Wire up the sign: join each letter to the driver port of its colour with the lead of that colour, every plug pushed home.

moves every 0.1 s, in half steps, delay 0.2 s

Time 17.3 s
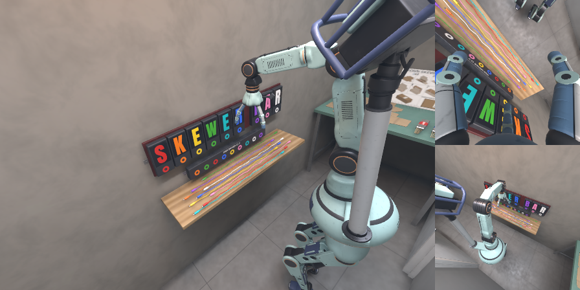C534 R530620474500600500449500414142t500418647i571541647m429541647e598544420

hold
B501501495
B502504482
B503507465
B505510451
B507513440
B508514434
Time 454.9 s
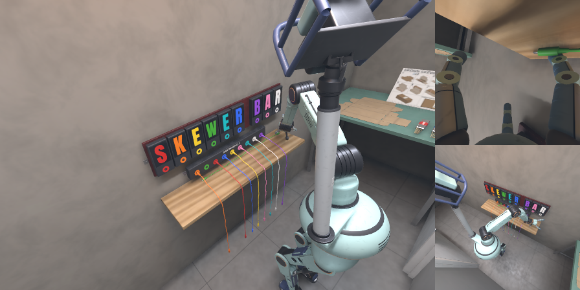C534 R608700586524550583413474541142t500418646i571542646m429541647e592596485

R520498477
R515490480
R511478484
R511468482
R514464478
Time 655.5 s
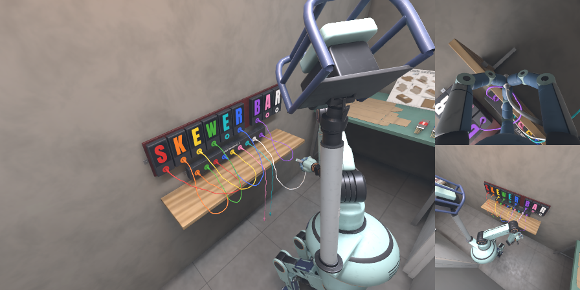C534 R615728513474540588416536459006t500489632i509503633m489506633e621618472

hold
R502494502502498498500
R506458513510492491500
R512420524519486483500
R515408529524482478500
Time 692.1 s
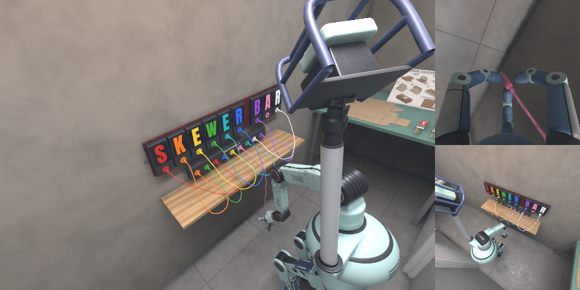C534 R552837483463581545449441563022t500482633i517510633m483510633e569699461

Rt500504500i495497500m505497500
Rt500504500i495497500m505497500
Rt500500499i498499499m502499499
Rt500506495i489494491m511494491
Rt500513489i481489481m519490481
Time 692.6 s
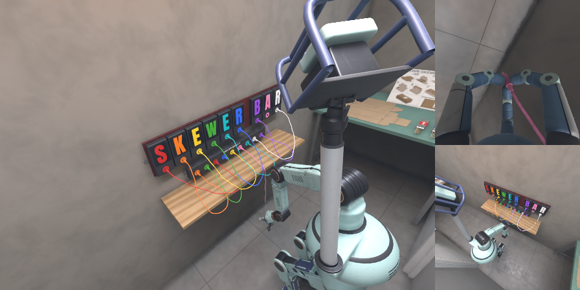C534 R552837483463581545449441563010t500487633i512506634m489506634e569699461

Rt500518486i476487475m524487475
Ri477488478m523488478
hold
hold
hold
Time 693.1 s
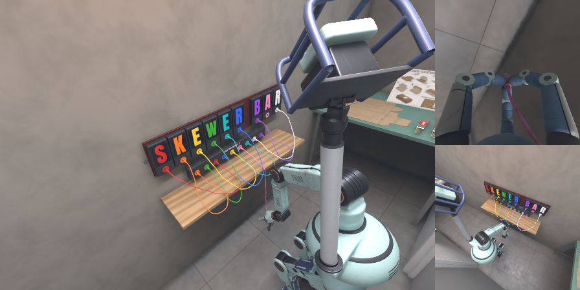C534 R552837483463581545449441563007t500488631i510505632m490504632e569699461

hold
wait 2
R500498500
R500496500
R500492500
R500488500
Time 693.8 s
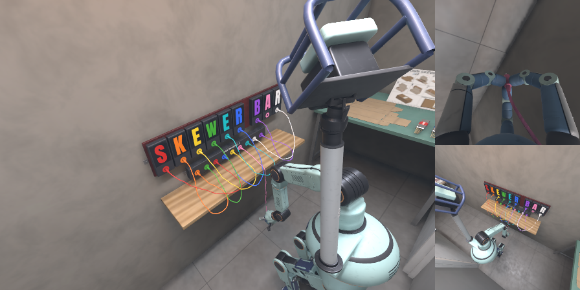C534 R552837483463581545449441563007t500488632i510505632m490505632e569699461

R500486500
hold
hold
R500500500
hold
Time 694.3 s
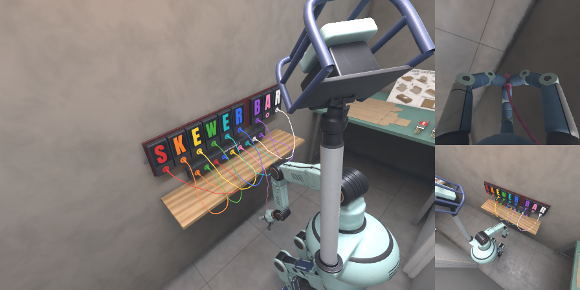C534 R552834483463581545449441563007t500489632i510505632m490504632e568696462

Rm524489477
hold
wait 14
Ri476489478
hold
hold
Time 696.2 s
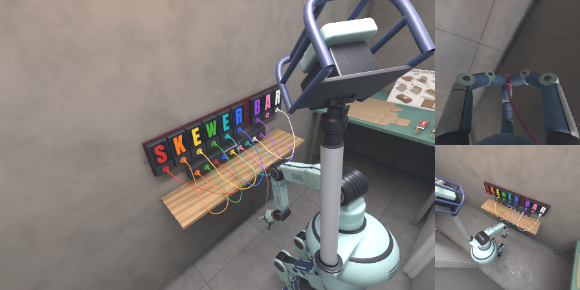C534 R552834483463581545449441563006t500489632i510505632m490505632e568696462

hold
hold
hold
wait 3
Rt500516486i477488479m525490477
hold
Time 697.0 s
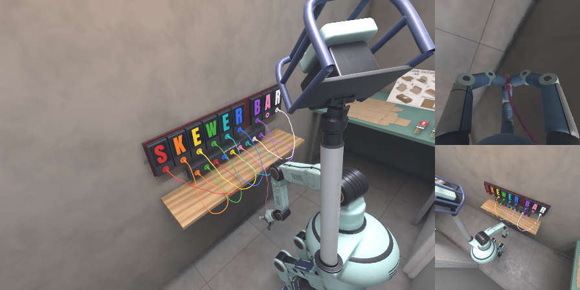C534 R552834483463581545449441563006t500489632i510506632m490505632e568696462

hold
hold
hold
hold
hold
hold
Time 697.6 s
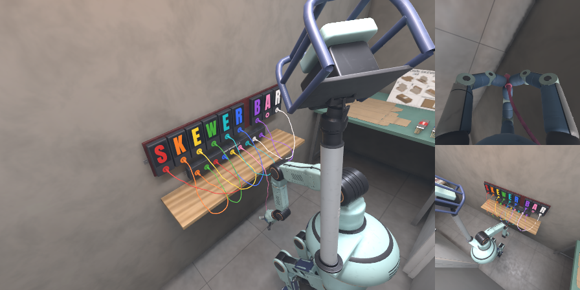C534 R552834483463581545449441563006t500489631i510506632m491506632e568696462

hold
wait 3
R502490500502496498500t500517486i475488476m525488476
R508478501505490495500t500517484i474487474m526487474
R516462503510482491500
R521448506514476490500
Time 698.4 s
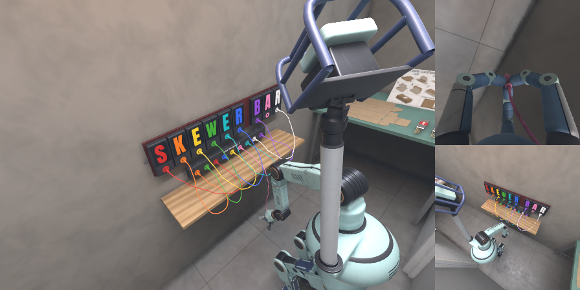C534 R552833483463581545448441562006t500489631i511506632m491506632e568696462

R526438504514470488500i473487474
R526434504516470488500
R526434504518470491500
R528432505518470489500
R528432505520470489500
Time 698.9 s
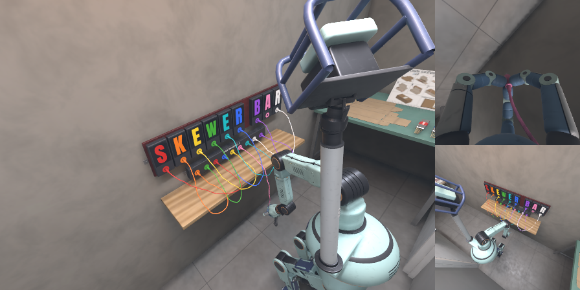C534 R558819484460579546430441541006t500489631i510506632m491506632e572684469

R526434504522472489500
R528434505522474491500
R528432505522474491500
R527432507524474490500
R527432507524474490500
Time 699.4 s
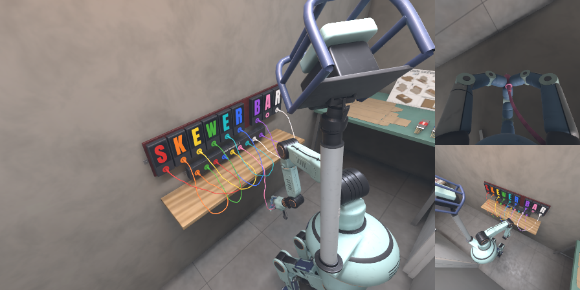C534 R565802485455575549418444512006t500490631i510506632m491506632e581669476

R528432505526474490500
R528434505526478490500
R528432505528478489500
R528432505528478489500
R528432505528480490500t500519485i473484472m527484472
